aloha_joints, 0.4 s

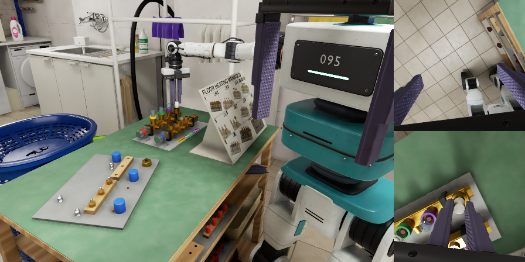R joints 112 113 -104 53 -101 90 -139, 91 -801 907, 0 0 -100, -98 18 0, 20. L joints 116 32 -82 79 -71 115 -127, 474 183 1207, 0 0 -100, 0 -100 0, 128. Torso joints 388. Base. Camera 737 354 1328, -51 -76 -41, -83 55 1
[2.018, 0.550, -1.423, 1.373, -1.245, 2.006, -2.216, 1.00, 1.951, 1.972, -1.813, 0.919, -1.754, 1.574, -2.427, 0.16, 0.388, 0.000, 0.000, 0.000]

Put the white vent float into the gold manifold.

[2.018, 0.550, -1.423, 1.373, -1.245, 2.006, -2.216, 1.00, 1.971, 1.972, -1.883, 0.906, -1.727, 1.527, -2.429, 0.12, 0.388, 0.000, 0.000, 0.000]
